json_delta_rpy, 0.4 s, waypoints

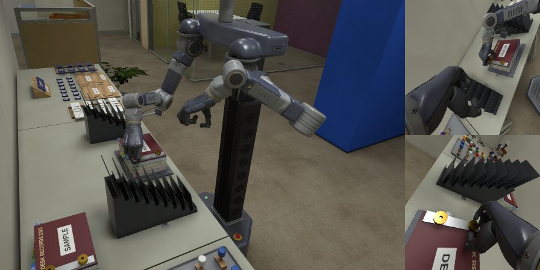R 447 84 94, 0 -1 -100, 33 95 0, 20, tips 17 23 107, 17 71 108, 7 44 74, -10 40 65, -21 39 59. L 312 293 317, 0 -1 -100, -81 59 -1, 23, tips 17 -20 106, 17 -73 108, 6 -43 74, -10 -40 66, -21 -39 60. Base. Camera 745 1070 795, -45 -74 -49, -87 48 6

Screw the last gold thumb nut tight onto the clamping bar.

{"right": {"position": {"x": -0.1, "y": 0.1, "z": -0.2}, "rotation": {"roll": 0.2, "pitch": 0.0, "yaw": -3.1}, "grip": 0.11, "thumb": {"thumb_x": 1.0, "thumb_y": 5.0, "thumb_z": 0.0}, "index": {"index_x": 0.9, "index_y": -8.8, "index_z": 0.0}, "middle": {"middle_x": 0.0, "middle_y": 0.0, "middle_z": 0.1}, "ring": {"ring_x": 0.0, "ring_y": 0.0, "ring_z": -0.1}, "little": {"little_x": 0.6, "little_y": 0.0, "little_z": 0.5}}, "left": {"position": {"x": 0.3, "y": 0.0, "z": -0.1}, "rotation": {"roll": 0.1, "pitch": 0.0, "yaw": 0.0}, "thumb": {"thumb_x": -0.6, "thumb_y": -0.3, "thumb_z": 0.1}, "index": {"index_x": 0.1, "index_y": 0.1, "index_z": 0.2}, "middle": {"middle_x": 0.0, "middle_y": -0.4, "middle_z": -0.7}, "ring": {"ring_x": -0.1, "ring_y": 0.4, "ring_z": -0.2}, "little": {"little_x": 0.3, "little_y": 0.0, "little_z": 0.1}}, "base": {"forward": -0.1, "left": 0.0, "turn_left": 0.0}}
